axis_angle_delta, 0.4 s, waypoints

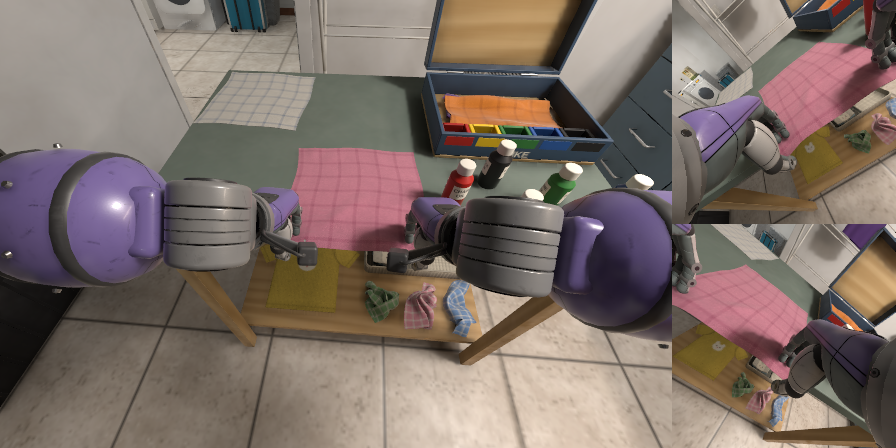R 445 -97 14, 6 0 -100, 100 6 6, 31, tips 15 24 124, 21 70 125, 4 70 125, -12 70 122. L 444 106 14, 6 0 -100, -100 5 -6, 31, tips 15 -24 124, 21 -71 126, 4 -70 125, -13 -70 122. Base. Head 5 52. Camera 189 7 394, 61 5 -79, 9 -100 0

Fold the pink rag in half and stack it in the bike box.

right position: -0.1 0.0 -0.7; rotation: 0.06 -1.00 0.00 15.2; gripper: 3.1; thumb: 0.0 0.1 -0.1; index: -0.1 -0.1 0.0; middle: 0.0 0.0 0.1; ring: 0.0 0.0 0.0
left position: 0.0 0.0 -0.7; rotation: -0.06 -1.00 0.00 15.3; thumb: 0.0 0.0 0.0; index: 0.0 0.2 0.0; middle: 0.1 0.0 0.0; ring: 0.0 0.0 0.0
base: 0.0 0.0 0.0
head: 0.1 0.0
